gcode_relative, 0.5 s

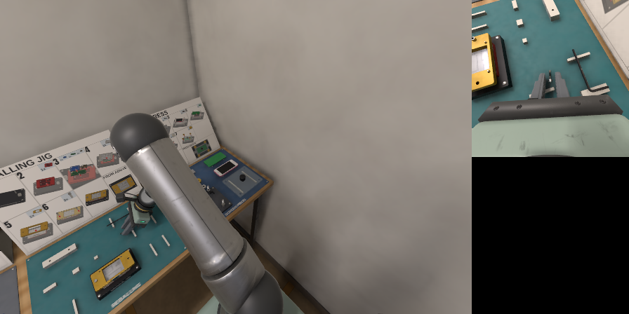R 544 144 17, 18 69 -71, 97 -25 0, 18. Base. Camera -7 92 707, 54 -51 -67, -69 -72 0

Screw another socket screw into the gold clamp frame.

G91 G1 X0.0 Y-0.2 Z-0.7 A0.0 B0.0 C0.0 S0.3
